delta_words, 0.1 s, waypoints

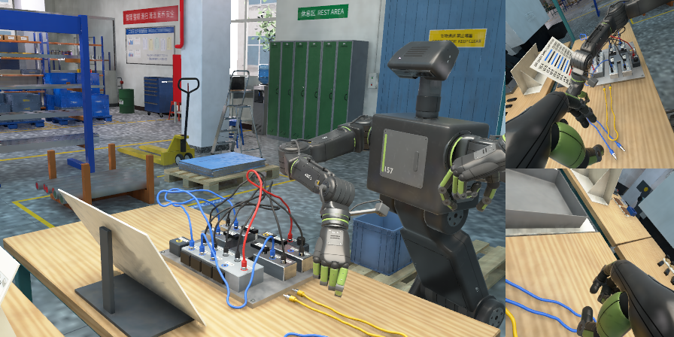R 199 485 921, 1 100 0, -19 0 -98, 11, tips 17 28 106, 18 66 108, 6 43 74, -10 40 66, -21 39 59. L 438 265 888, 8 97 23, 93 1 -36, 35, tips 15 -22 124, 24 -72 126, 6 -72 125, -10 -40 66, -22 -39 59. Base. Camera 612, 1 23 97, 100 -3 0

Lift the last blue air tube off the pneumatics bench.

R right 1 down 50 near 4 tipnear 1 close 1t500500499i499500500m500500500r500500499l499500500 L right 0 open 1t500501500m500500500r500500500l500500500 B500500500
